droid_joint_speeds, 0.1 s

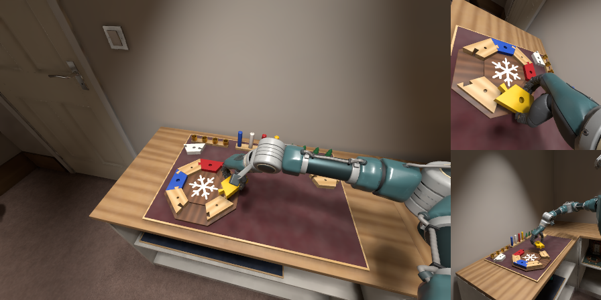R joints 80 43 -94 113 59 -51 33, 506 -9 95, 0 -1 -100, 71 71 -1, 48, tips 15 14 124, 24 76 125, 7 76 125, -10 42 56, -22 42 51. Torso joints 642. Base. Camera 135 1 607, 72 4 -70, 5 -100 0

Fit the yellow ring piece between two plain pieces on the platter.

[-0.21, -0.68, 0.06, 0.38, -1.04, -1.36, 2.13, 0.66, 0.000, 0.000, 0.000, 0.000, 0.000, 0.000, 0.000, 0.000, 0.000, 0.000, 0.000, 0.000, 0.000, 0.000, 0.000, 0.000, 0.000, 0.000, 0.00]
